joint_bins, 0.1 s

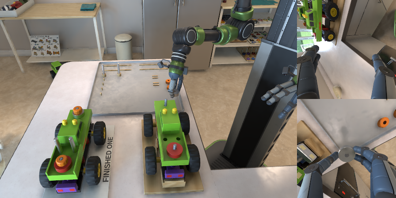R joints 6 -17 119 21 -69 145, 409 -221 1012, -1 -2 -100, -89 -45 2, 34, tips 0 -26 145, 12 24 146, -12 24 146. L joints -21 -40 145 0 -100 1, 297 141 1100, 65 -24 -72, -68 25 -70, 126, tips 0 75 145, 12 -74 147, -12 -74 147. Torso joints 831. Base. Camera 965 287 1567, -49 -61 -63, -78 63 0

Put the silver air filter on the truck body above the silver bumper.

124 140 127 132 115 127 38 128 128 128 128 128 128 128 128 128 128 128 128 128 128 128 255 128 128 128 128 128 128 128 128 128 128 128 128 128
